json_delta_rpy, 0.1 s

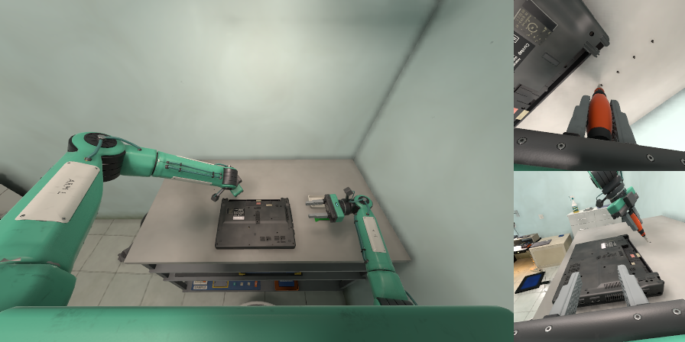R 526 -228 118, -1 99 -12, 100 1 0, 50. L 671 111 85, 47 1 -88, 70 61 38, 26. Base. Head 0 46. Camera 137 -1 760, 69 0 -72, 0 -100 0

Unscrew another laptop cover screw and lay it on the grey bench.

{"left": {"position": {"x": -2.1, "y": 0.3, "z": 4.1}, "grip": 0.00}}
